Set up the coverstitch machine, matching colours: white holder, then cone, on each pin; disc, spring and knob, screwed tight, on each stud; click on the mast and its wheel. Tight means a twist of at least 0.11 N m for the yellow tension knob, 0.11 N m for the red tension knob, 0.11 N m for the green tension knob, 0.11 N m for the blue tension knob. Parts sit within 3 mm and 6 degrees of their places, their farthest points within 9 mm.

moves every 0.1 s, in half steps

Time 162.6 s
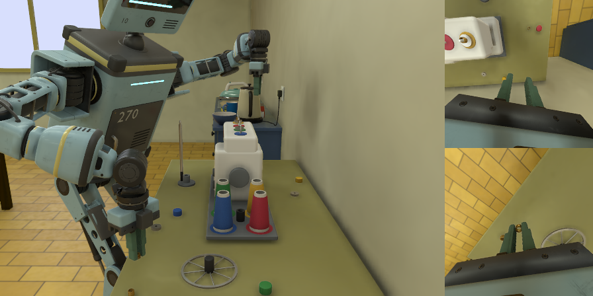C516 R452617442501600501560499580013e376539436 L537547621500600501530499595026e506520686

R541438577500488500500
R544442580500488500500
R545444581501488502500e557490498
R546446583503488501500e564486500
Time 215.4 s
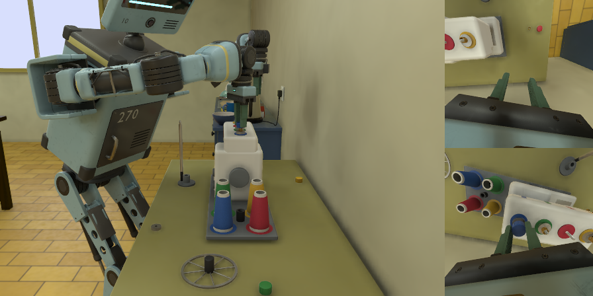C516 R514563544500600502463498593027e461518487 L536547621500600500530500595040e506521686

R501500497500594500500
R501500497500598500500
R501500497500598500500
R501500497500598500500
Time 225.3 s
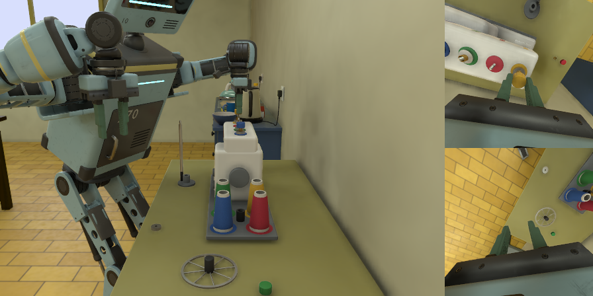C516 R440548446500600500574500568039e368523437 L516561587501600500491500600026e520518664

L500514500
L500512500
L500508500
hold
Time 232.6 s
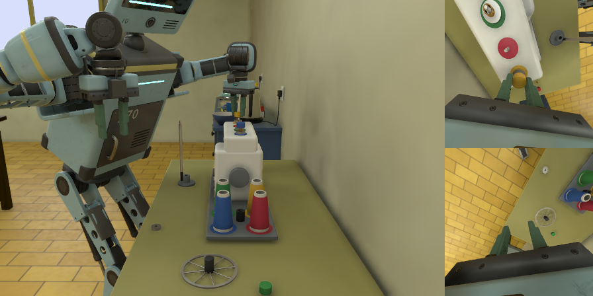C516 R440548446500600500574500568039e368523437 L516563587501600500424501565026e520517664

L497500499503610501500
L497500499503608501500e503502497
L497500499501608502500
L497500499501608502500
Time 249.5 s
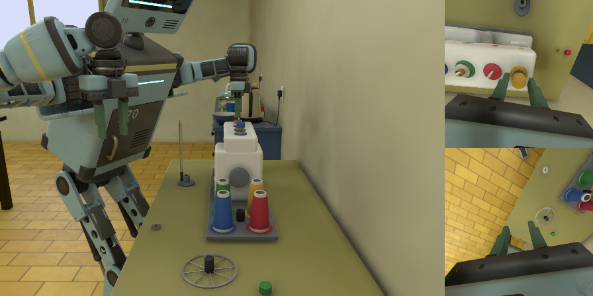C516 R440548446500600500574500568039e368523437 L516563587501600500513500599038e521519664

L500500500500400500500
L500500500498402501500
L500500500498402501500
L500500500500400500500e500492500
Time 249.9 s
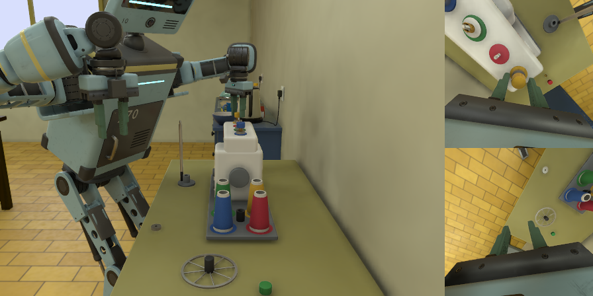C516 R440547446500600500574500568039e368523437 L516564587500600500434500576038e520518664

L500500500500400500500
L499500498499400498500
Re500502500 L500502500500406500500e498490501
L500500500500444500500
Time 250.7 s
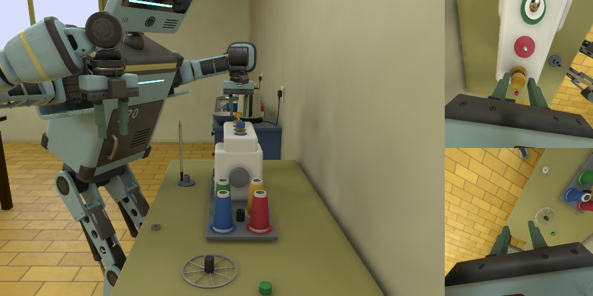C516 R440548446500600500574500568039e368523437 L516563587501600500400501503031e520516664

hold
hold
L498500501500506500500
L498500501500534500500
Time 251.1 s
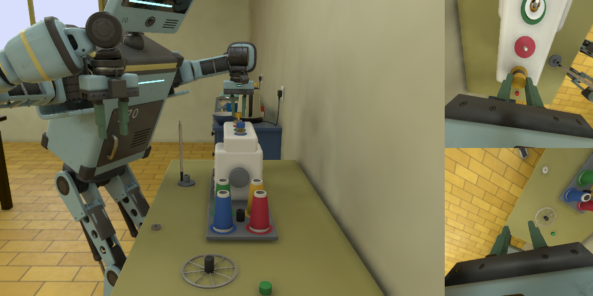C516 R440548446500600500574500568039e368523437 L516564587501600500400501504026e520516664

L498500501500564500500
L498500501500578500500
L500500500500582500500
L500500500500580500500e503502497
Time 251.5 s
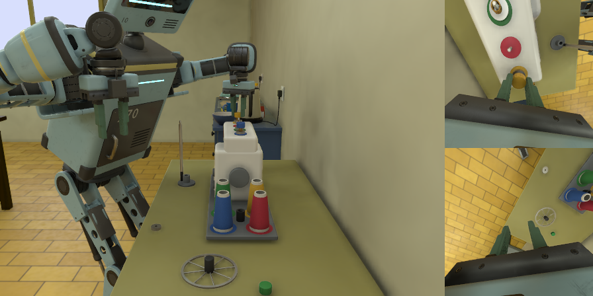C516 R440548446500600500574500568039e368523437 L516564587501600500416501554026e520518664

L500500500500576500500
L500500500500548500500
hold
hold
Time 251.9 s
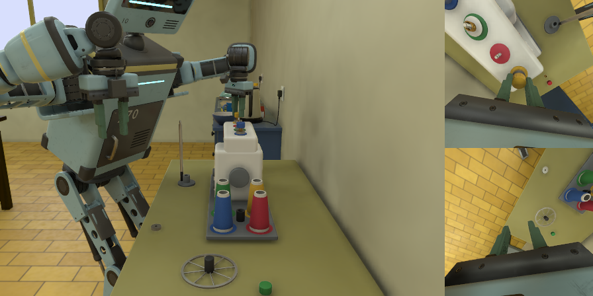C516 R440547446500600500574500568039e369523437 L516564587501600500440501580026e520518664

hold
R502516512500498500506 L500500500500502500511
R505532526500494500500e497502499 L500496500
R508548540500492500500e499502498 L500482500502504499500
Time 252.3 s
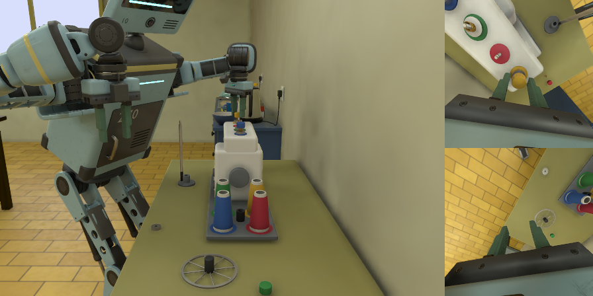C516 R441551448500600500572500569045e368524437 L516563587501600500440501580037e520518664

R512560549500490500500 L501464504502506499500
R513572557500488500500 L510452516500516500500
R515578563500486500500 L521448533498528501500
R513580565502486499500 L531458550500534500500
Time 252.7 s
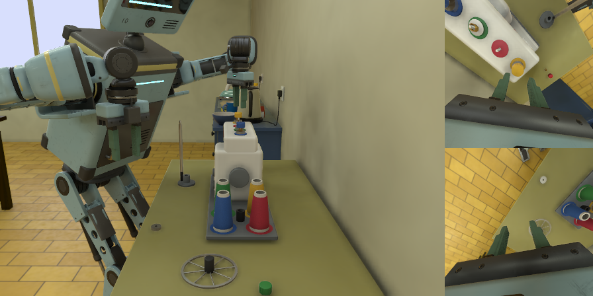C516 R443566460500600500566500575045e371526437 L518554591501600500451501587037e518516667

R514582567502486499500 L537470561500534500500e471498549
R515582565500488500500 L541482564501534502500
R515582565500486500500e547520495 L541488566501534502500
R515580563502486499500 L541492566502534499500
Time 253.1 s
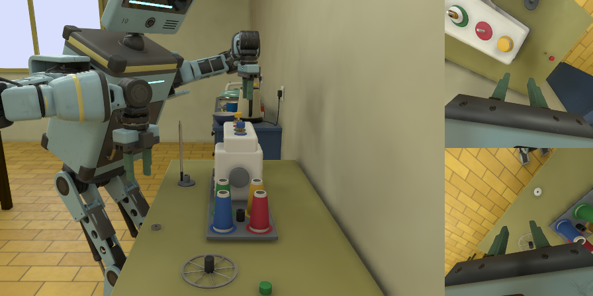C516 R447584474500600500558500581045e379531436 L526549605500600500475500597037e512517677

R512582562502486499500 L541492566502534499500
R511582560500486500500 L537492559500532500500
R513584559500486500500 L534494551500528500500
R513584553499488498500 L525498538500520500500
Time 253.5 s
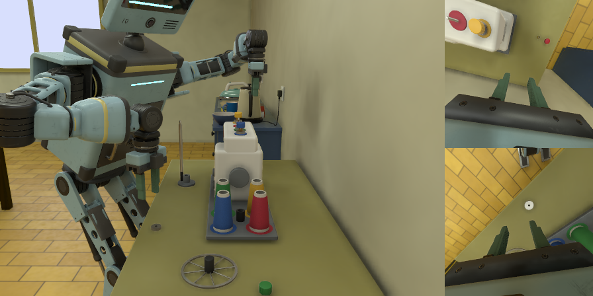C516 R449602488500600500550500587045e392539436 L534547618500600500498500600037e507520685

R511584547501488497500e547542512 L515502522502514499500
R506576534502490499500 L506502511
R503564520500492500500
R501544508
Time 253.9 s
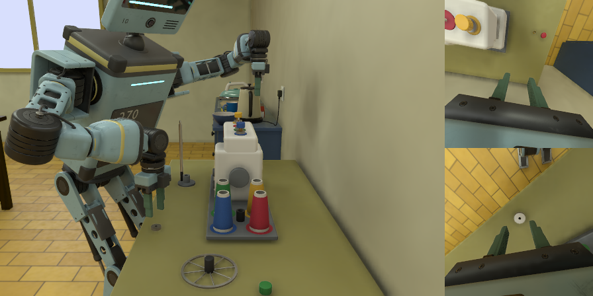C516 R451619495500600500543500590045e400548439 L536548621500600500504500600037e506521686

R499528503500498500500
R500514500
hold
hold
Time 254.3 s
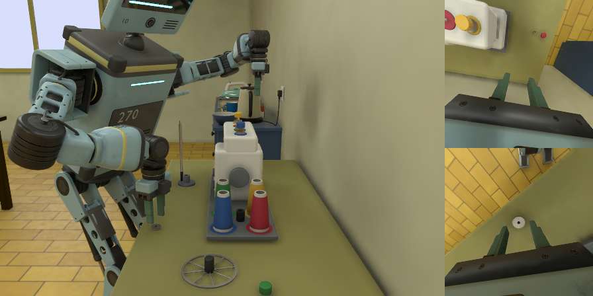C516 R451623496500600500542500591045e400550440 L536548621500600500504500600037e506521686

hold
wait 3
R499518498
R497534499
R497534499
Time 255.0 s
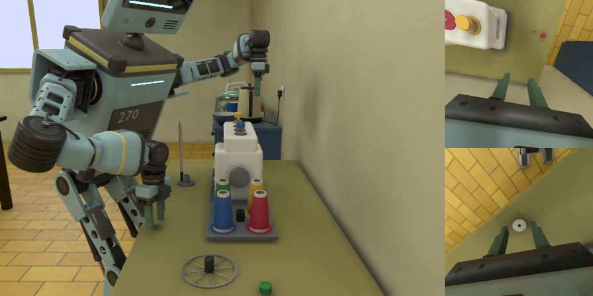C516 R451628496500600500542500591045e400552440 L536548621500600500504500600037e506521686

R500524500
R500514500
hold
R500500500
hold
R500500500500500500460
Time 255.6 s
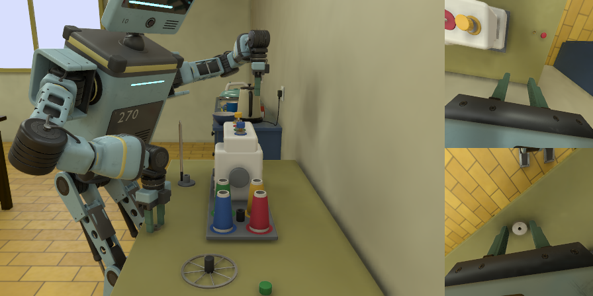C516 R451630495500600500542500591045e400553440 L536548621500600500504500600037e506521686

R500500500500500500460
R500500500500500500460
R500500500500500500471
hold
hold
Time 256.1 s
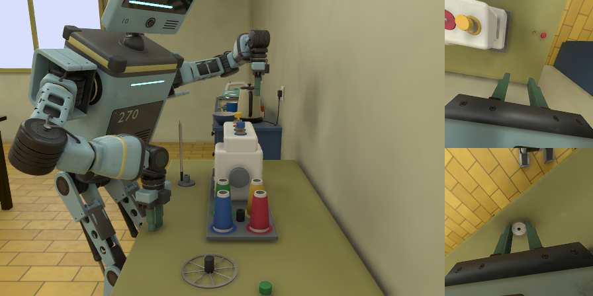C516 R451630495500600500542500591028e400553440 L536548621500600500504500600037e506521686

R501482502
R501462504500498500500
R506444511500494500500
R512432521500492500500
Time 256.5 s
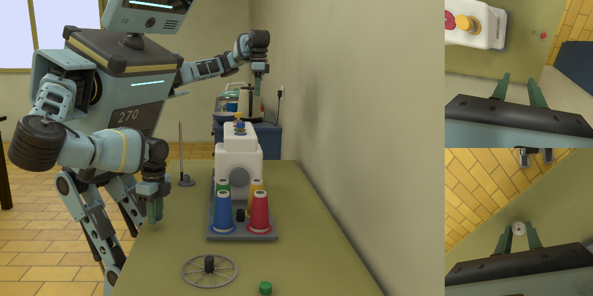C516 R451625496500600500541500591028e401551440 L536548621500600500504500600037e506521686

R519422534500490500500e542466504
R523418545500488500500e559464510
R528418552500488500500 L500500500
R528422554501488502500
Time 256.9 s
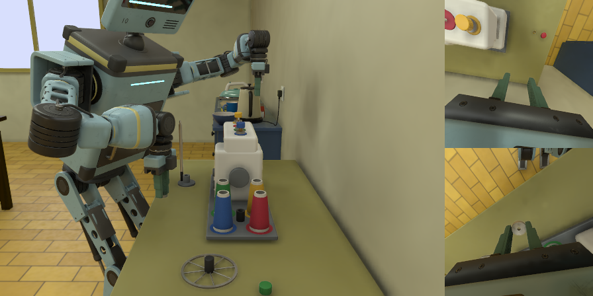C516 R456605506500600500533500595028e412544441 L536548621500600501504499600037e506521686

R529422555500488500500
R529424555500488500500
R529428555500488500500
R528432554500490500500
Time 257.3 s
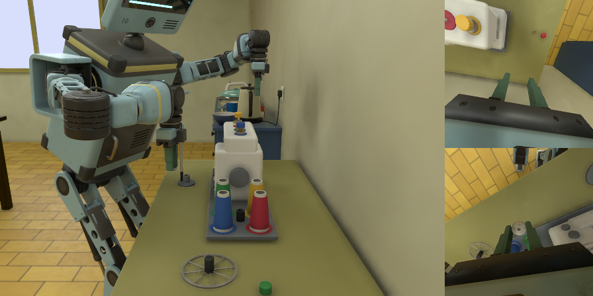C516 R462588518500600500524500597028e427536448 L536548621500600501504499600037e506521686

R523442545500492500500e553460534
R519454535500494500500
R513468525500494500500
R507482514
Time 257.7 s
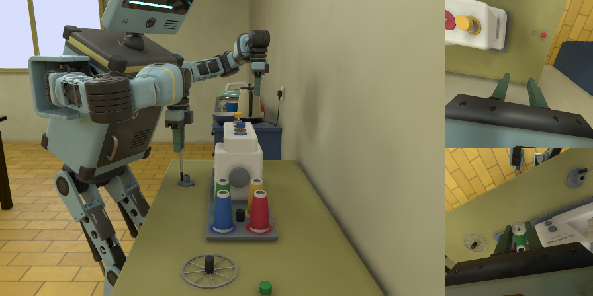C516 R466578526500600500518500598028e437529454 L536548621500600501504499600037e506521686

R505494507
hold
R500500500
hold
B500500501
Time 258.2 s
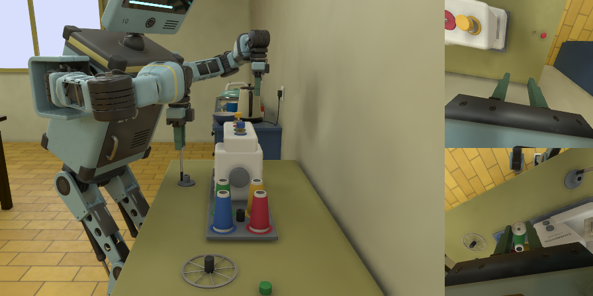C516 R466577527500600500518500598028e438529455 L536548621500600500504500600037e506521686

B500498508
B500495521
B501492536
B502488549
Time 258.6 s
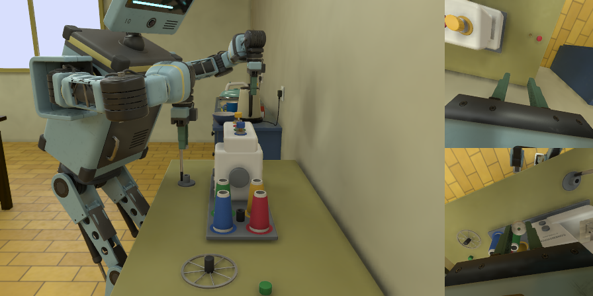C516 R469577530500600500510500600028e444529455 L532548629500600500496500600037e499521690

B502486559
B502484567
B502483571
B503483571
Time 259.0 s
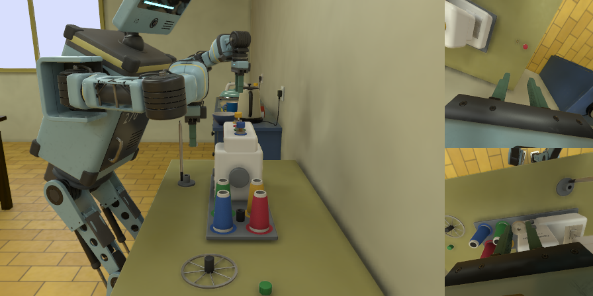C516 R476577538500600500489500599028e466529460 L517548648500600500476500597037e473521701

B503484569
R502500499 B502485563
B502488554
B501490542
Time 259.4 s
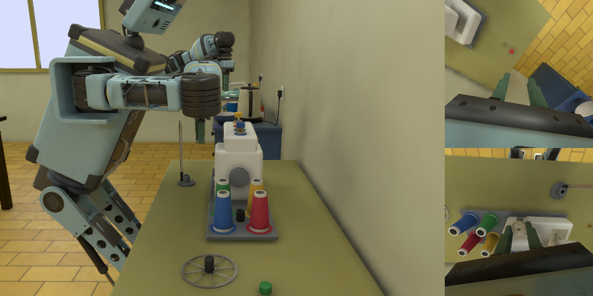C516 R481577545500600500473500596028e486529468 L503547661500600500460500592037e447521706

B501493529
B500497514
hold
hold
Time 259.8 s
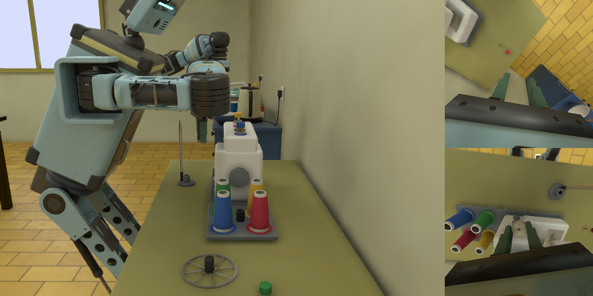C516 R482577548500600500468500595028e492529472 L497548664500600500455500589037e439521707

hold
hold
R512488508
R524476519
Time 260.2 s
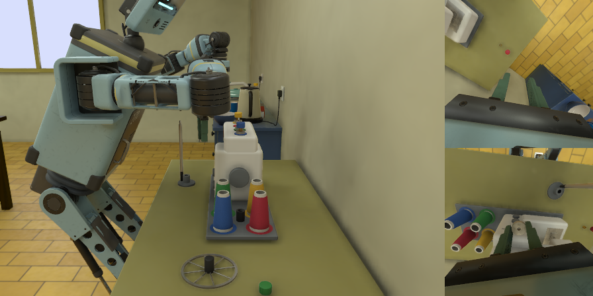C516 R483576549500600500468500595028e492528472 L498547664500600501455499589037e439521707

R536464529
R547456536500498500500
R556448541
R562444546
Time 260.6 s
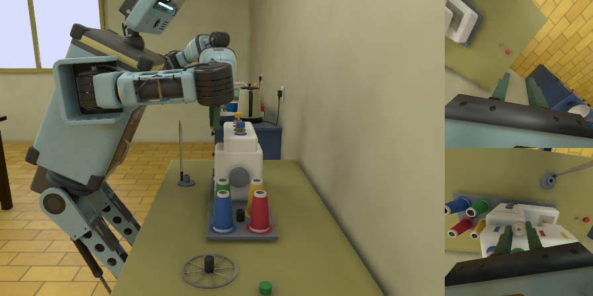C516 R494565558499600500467500594028e494523480 L498548665500600501455499589037e439521707

R565442549502498499500
R566444550
R565452549e504466558
R562462547e499454556
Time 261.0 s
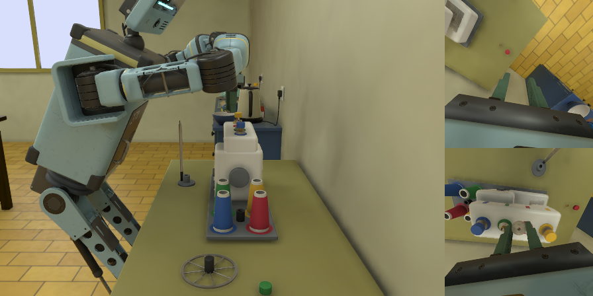C516 R506555568499600501466499594028e496517492 L498547665500600501455499589037e439521707

R549492535499498498500e498468541
R532520522e501496525
R515528512
R505524502
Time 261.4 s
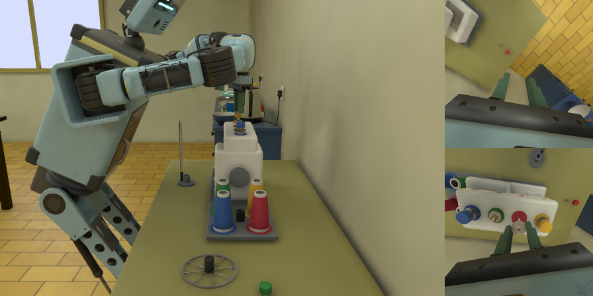C516 R514557573499600501465499594028e496514498 L498548665500600501455499589037e439521707

R500514500
hold
hold
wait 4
R500506500
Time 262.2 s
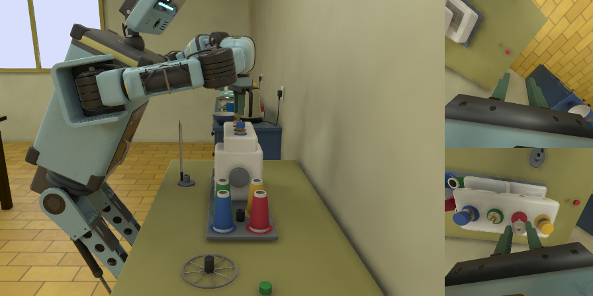C516 R513558573499600501465499594028e496515498 L498548665500600500455500589037e439521707

R500512500
R500516500
R498518501
R498524501
